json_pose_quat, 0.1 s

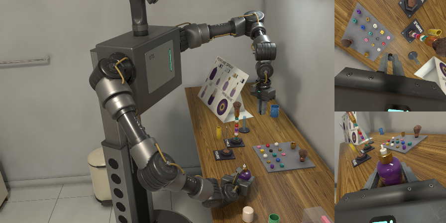R 496 4 39, 5 97 -24, 100 -5 0, 58. L 473 311 200, 0 0 -100, -89 45 0, 14. Base. Camera 821 -1089 907, -47 76 -44, 87 50 -7
{"right": {"position": [0.496, 0.004, 0.039], "rotation": [0.425, -0.570, -0.543, -0.447], "gripper": 0.058}, "left": {"position": [0.473, 0.311, 0.200], "rotation": [0.001, 0.523, -0.852, 0.000], "gripper": 0.014}, "base": [0.000, 0.000, 0.000]}

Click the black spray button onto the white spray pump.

{"right": {"gripper": 0.044}, "left": {"position": [0.513, 0.276, 0.219], "rotation": [-0.001, 0.523, -0.853, 0.001], "gripper": 0.000}}
